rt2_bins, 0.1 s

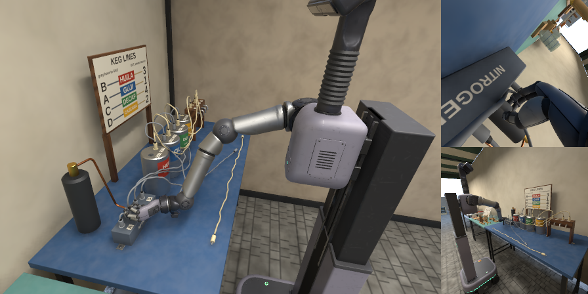R 641 64 94, 97 -21 -10, 21 98 -1, 9, tips 12 27 104, 19 50 105, 5 46 105, -8 36 47. Base. Camera 232 651 726, 13 -87 -48, -98 -18 5

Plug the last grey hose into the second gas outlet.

0 128 128 128 128 128 128 255 128 128 128 128 128 128 128 128 128 128 128 128 128 128 128
